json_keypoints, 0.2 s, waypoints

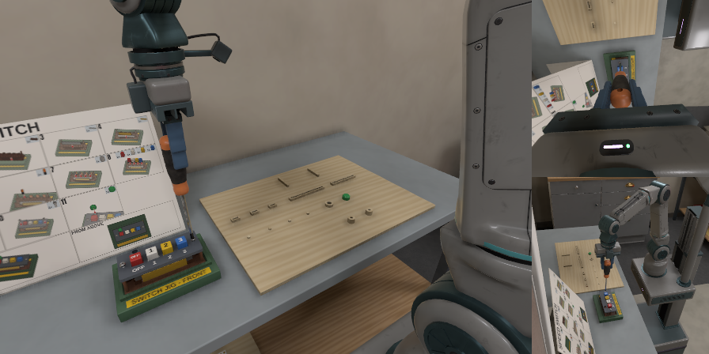R 436 212 1086, 0 2 -100, -100 1 0, 31. Camera 14 280 1270, 77 -41 -49, -49 -87 -4
{"arm": {"points": [435.9, 210.1, 1206.2, 461.3, 212.1, 1086.2, 410.4, 212.5, 1086.2]}}

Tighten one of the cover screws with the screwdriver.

{"arm": {"points": [434.1, 211.6, 1195.7, 453.4, 203.7, 1075.7, 416.7, 223.5, 1075.7]}}
